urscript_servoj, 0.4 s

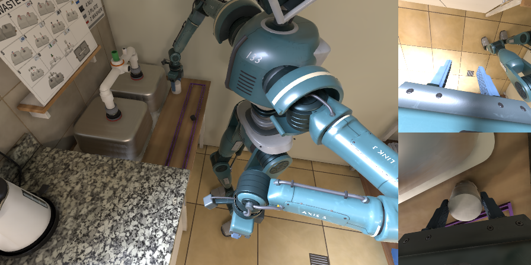R joints 31 85 -89 84 91 -32 35, 234 -562 44, 1 0 -100, -61 -80 0, 65. L joints 67 104 -80 139 85 -78 5, 246 376 300, 0 -1 -100, -52 -85 0, 53. Torso joints 492. Base. Camera 416 543 927, -19 -62 -77, -96 27 2
servoj([0.5399, 1.4804, -1.5556, 1.4621, 1.5962, -0.5498, 0.6182]) # right
rq_move(105) # right
servoj([1.1772, 1.8229, -1.4000, 2.4347, 1.4755, -1.3563, 0.0827]) # left
rq_move(131) # left
set_torso([0.492])
set_base([0.000, 0.000, 0.0000])

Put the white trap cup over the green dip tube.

servoj([0.5342, 1.4696, -1.5574, 1.4476, 1.6002, -0.5421, 0.6137]) # right
rq_move(152) # right
servoj([1.1776, 1.8212, -1.3989, 2.4354, 1.4754, -1.3584, 0.0852]) # left
set_base([0.000, 0.000, -0.0002])
